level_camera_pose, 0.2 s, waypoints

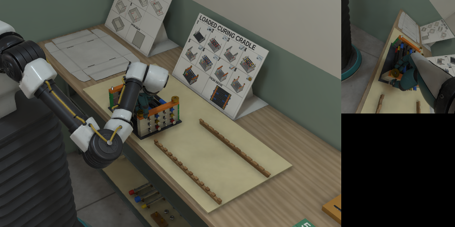R -107 1015 1397, 1 100 -1, -43 1 91, 35, tips 15 22 125, 24 72 125, 6 72 125, -10 40 66, -22 39 60. Base. Camera 1138, 0 59 81, 100 0 0
R473754599501600499457501591035t500500500i500500500m500500500r500500500l500500500 B500500500

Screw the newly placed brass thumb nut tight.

R472754599500600499458501591035r500500499l501500499
